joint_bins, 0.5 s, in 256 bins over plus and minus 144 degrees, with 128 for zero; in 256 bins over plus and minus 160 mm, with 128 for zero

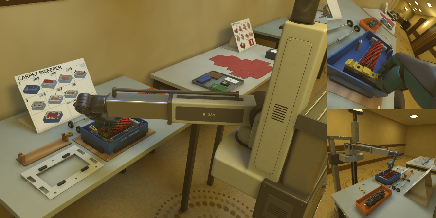R joints -32 85 227 -32 -106 124, 660 253 91, 3 -3 -100, -9 -100 2, 12, tips 14 34 122, 24 60 122, 7 61 123, -8 29 64, -17 31 56. Torso joints 709. Base. Camera -285 1101 912, 52 -71 -48, -78 -62 8

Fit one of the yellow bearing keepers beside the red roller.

128 128 128 128 128 128 0 128 126 128 128 129 128 128 129 128 128 128 128 128 128 128 128 128 128 128
